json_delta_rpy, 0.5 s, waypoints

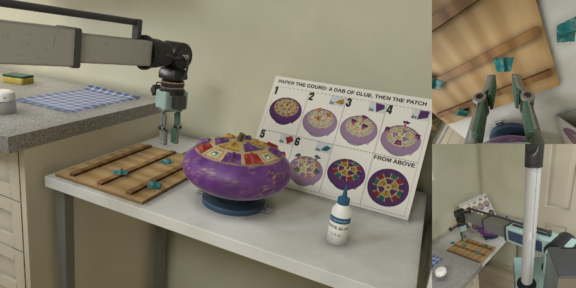R 588 608 880, -1 -2 -100, 80 60 -2, 24. Base. Camera 683 -514 1215, 3 96 -29, 100 -1 8

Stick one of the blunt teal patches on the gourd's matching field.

{"arm": {"position": {"x": -2.5, "y": 1.0, "z": -53.4}, "rotation": {"roll": 0.7, "pitch": -0.5, "yaw": 0.2}}, "base": {"forward": -0.1, "left": 0.1, "turn_left": 0.0}}
